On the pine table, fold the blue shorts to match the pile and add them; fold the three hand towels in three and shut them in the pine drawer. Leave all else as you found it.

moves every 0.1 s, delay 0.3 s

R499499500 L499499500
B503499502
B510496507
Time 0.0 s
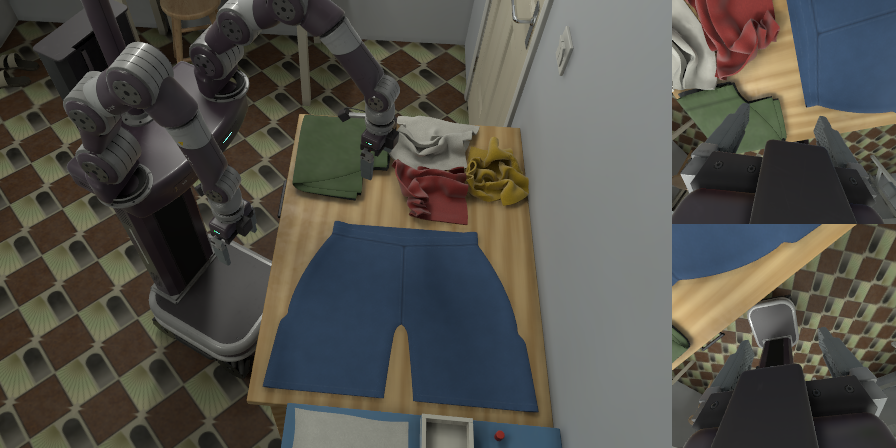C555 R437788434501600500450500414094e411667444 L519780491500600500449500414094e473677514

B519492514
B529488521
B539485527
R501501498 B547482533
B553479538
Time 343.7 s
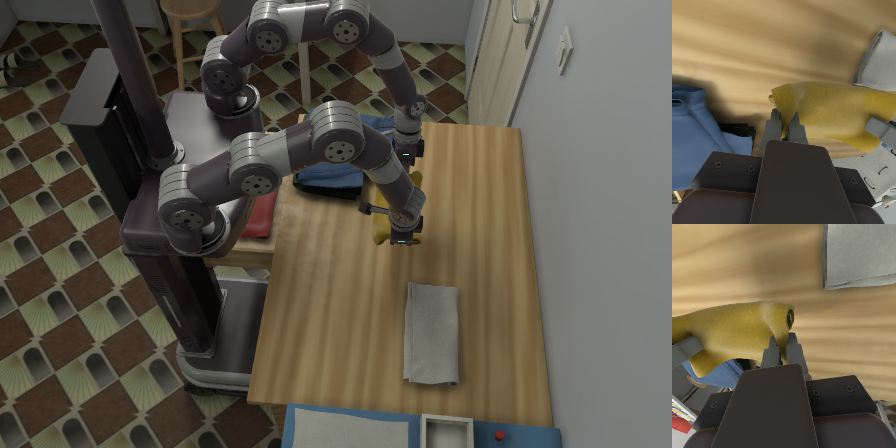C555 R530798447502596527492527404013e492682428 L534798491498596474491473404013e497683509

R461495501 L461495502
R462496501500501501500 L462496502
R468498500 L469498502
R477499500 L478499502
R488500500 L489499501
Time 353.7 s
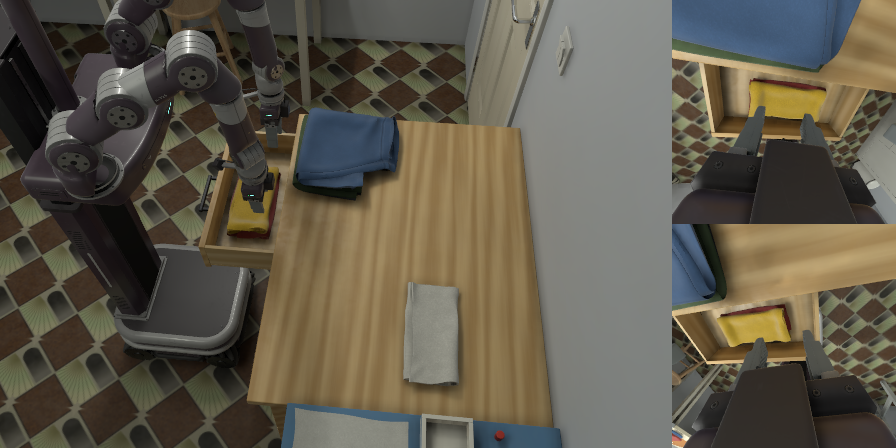C555 R450802474502599516490516402052e432678462 L455802527499599485490485402052e438679538

R499500498 B554454498
B556453498
B555454497
B553455497
B551457498
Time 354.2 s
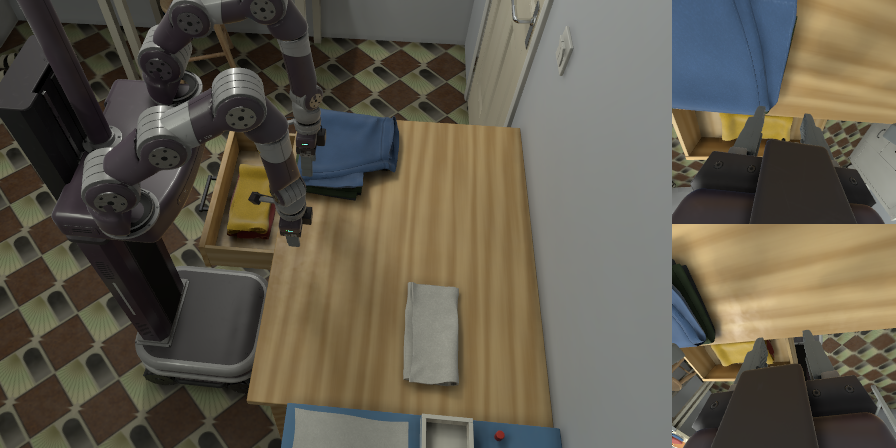C555 R475802447502599516489516402052e457678435 L481802500499599485489485402052e463679511

B548460498
B543464498
B538468499
B532473499
B526478499
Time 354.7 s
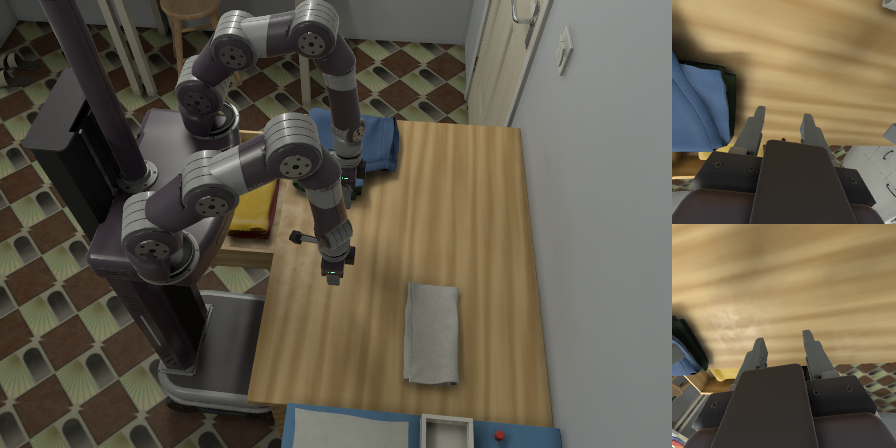C555 R498802421502599516489516402052e479678410 L505802475498599485488485402052e487678486

B519484499
B512490500
hold
hold
hold
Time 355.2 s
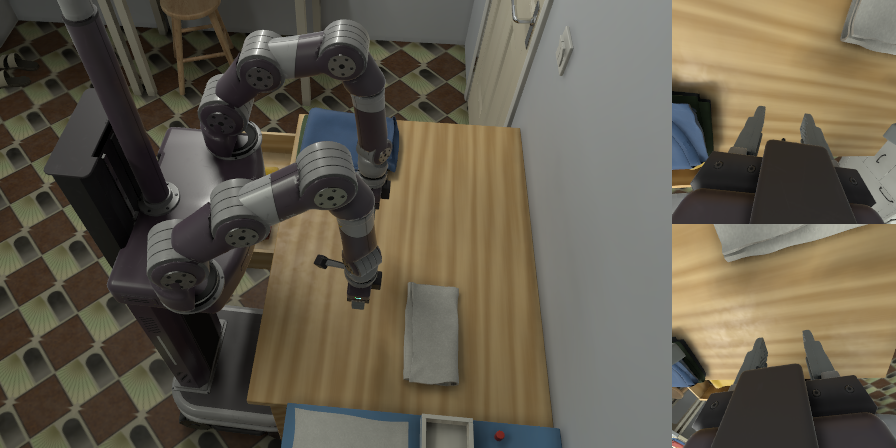C555 R509802409502599516488516402052e490678398 L516802462498599485488485402052e498678474

hold
hold
hold
hold
hold
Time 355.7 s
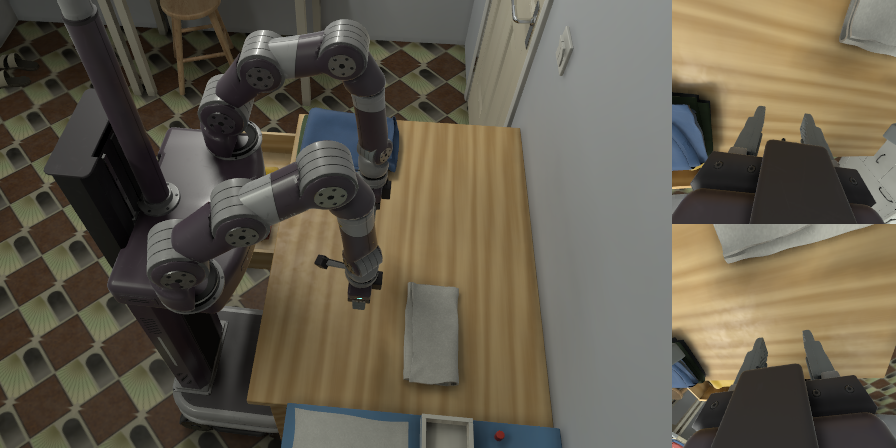C555 R509802409502599516488516402052e491678398 L515802463499599485488485402052e498679474

R499499499 L499499499
R503500491 L503500491
R508500482 L508500481
R516501470 L515500470
R522502461500499500500 L520501461500499500500
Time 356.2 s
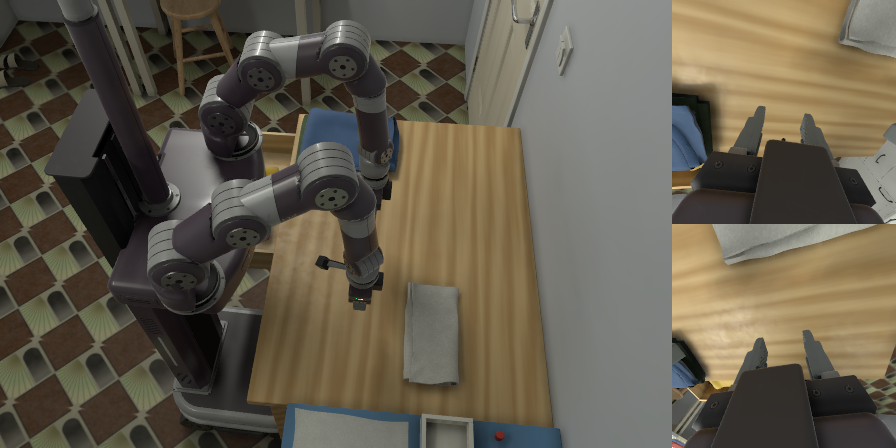C555 R510802408502599516489516402052e491678396 L516802462499599485488485402052e499679473

R525503459 L523502459
R525504462 L525503462
R526505467 L526504466499499499500
R527506471 L526505470
R528506476499499499500 L527506475499499500500
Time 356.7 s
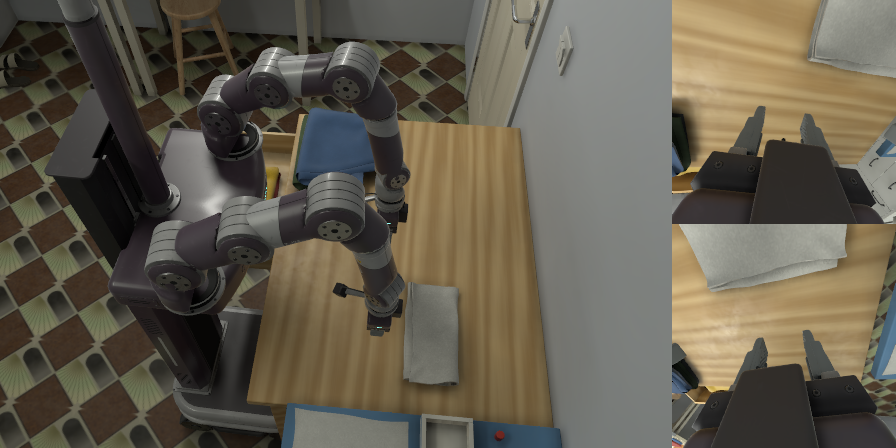C555 R521804389501599516489516402052e494682382 L527804443498599486489485402052e502683460

R529508479 L528508478499499500500
R530512482 L529512482
R530516485 L530517484
R531523488 L532523487
R530527491 L531527490
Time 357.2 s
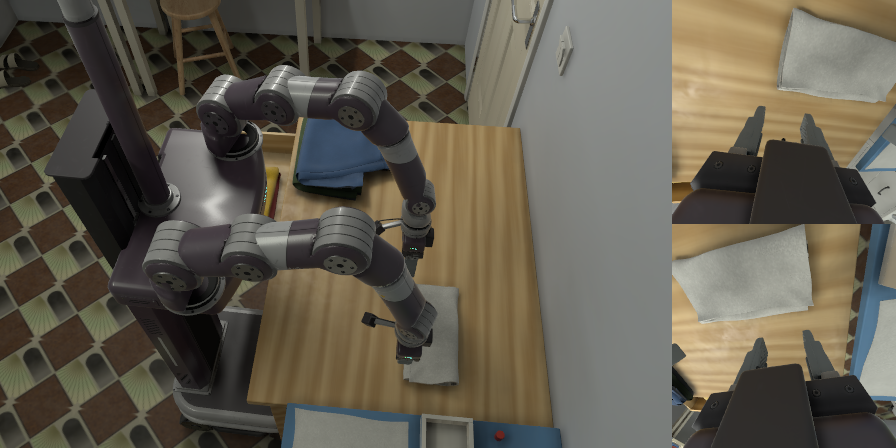C555 R536808376501599516491516402052e498693374 L541808430498599485491485402052e505694453

R524524494 L525524494
R517517497500500499500 L517517497
R509508500 L508508499
hold
R499499502
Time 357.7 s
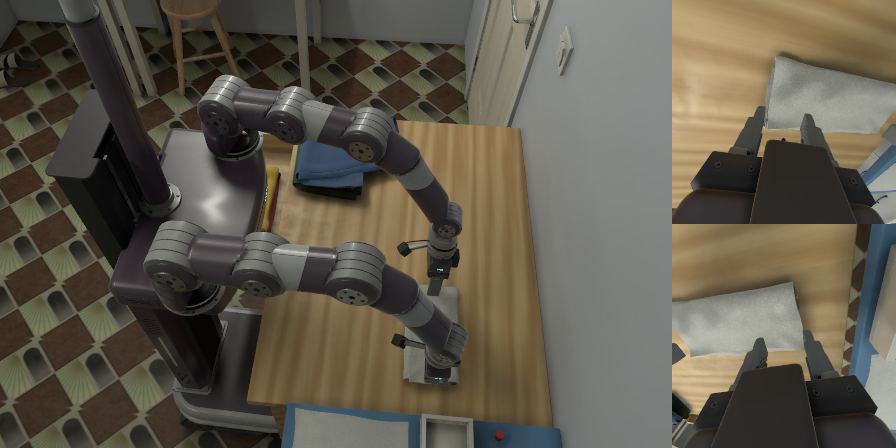C555 R550820371501599516490516402052e502713372 L555820425498599485491485402052e510715452

hold
hold
hold
R500499501 L500500501
R500498502
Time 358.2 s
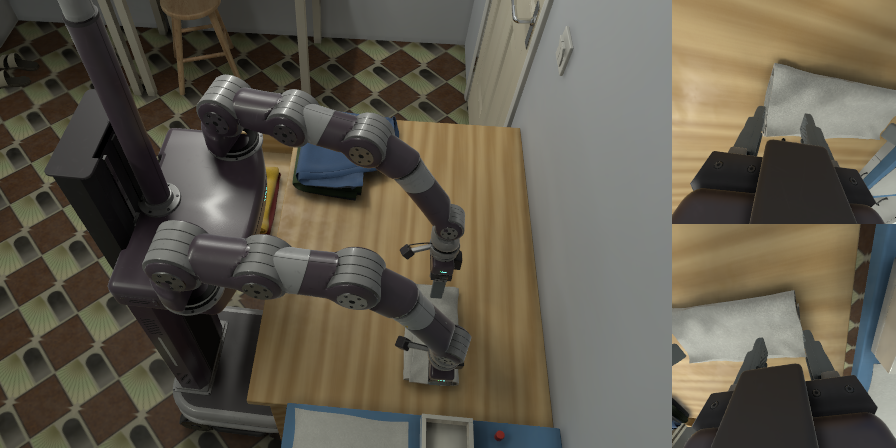C555 R551821371502599516490516402052e502714372 L556821425498599485491485402052e510716452

hold
L499499501
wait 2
R499502500 L499501501
R499506499 L499505501
R498510499 L498509501
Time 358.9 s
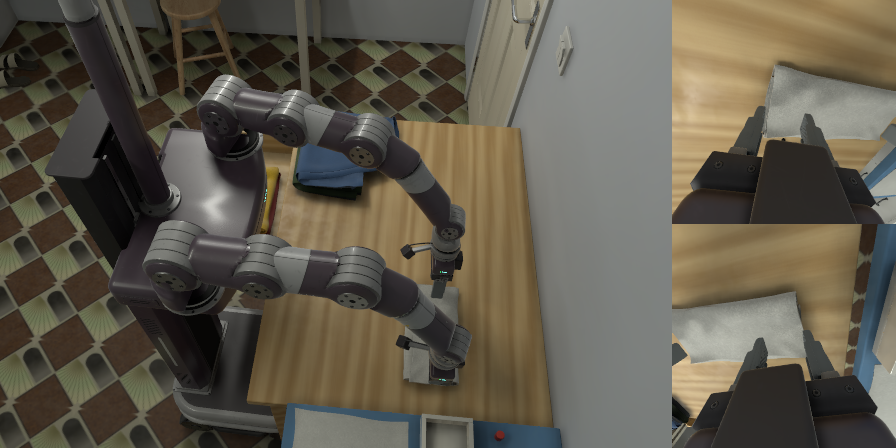C555 R551821371502599516490516402052e502714372 L556821425499599485491485402052e510717452

R498513499 L498512501
R498514500 L498514501
R499514500 L499514501
R499511501 L499511500
R499507501 L499507500
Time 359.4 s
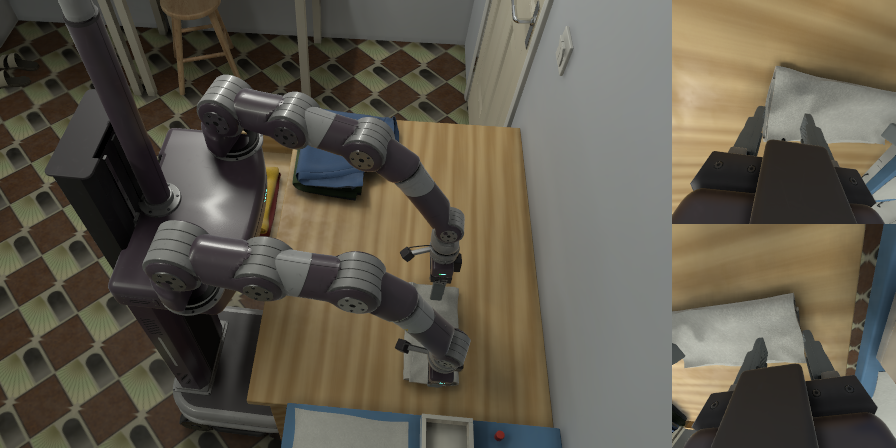C555 R551826371502599516490516402052e503720372 L556826425498599485491485402052e510722452

R499502501 L499503501
L499500501
hold
hold
R499500500
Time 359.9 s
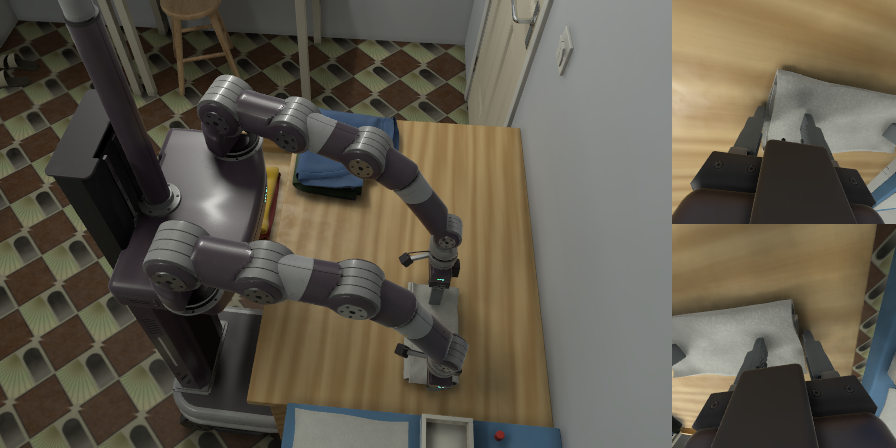C555 R551830371502599516490516402053e503723372 L556830425498599485491485402052e510726452

R499501500 L499500501
R499501501 L499501500
R499502501500500500497 L499502500
R499502501500500500496 L498502500
R499502501
R499502501500500500503 L499502500
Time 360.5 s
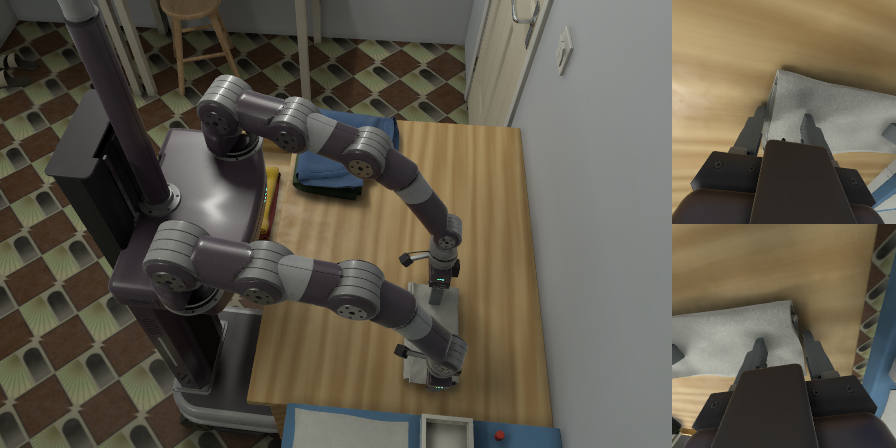C555 R551831371502599516490516402052e502724372 L556831425499599485491485402052e510727452

hold
hold
hold
L498503500
hold
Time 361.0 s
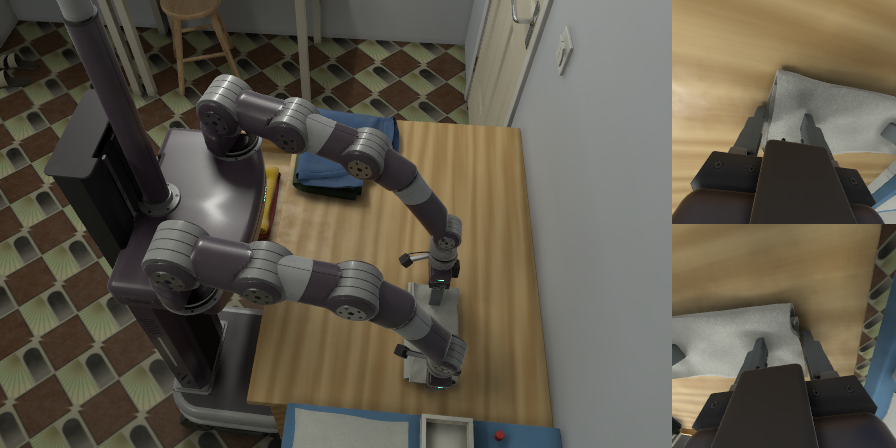C555 R551831371502599516490516402051e502725372 L556831425499599485491485402052e510727452

hold
R499502500500500500494 L499502500499500500494
R499502501 L498502499
R499502503500500500492 L498503498499500500493
R499502503501499500500 L498502498499500501500
R498501503502499500493 L498502498498500501494
R498501503502500501500 L498502497498500500500
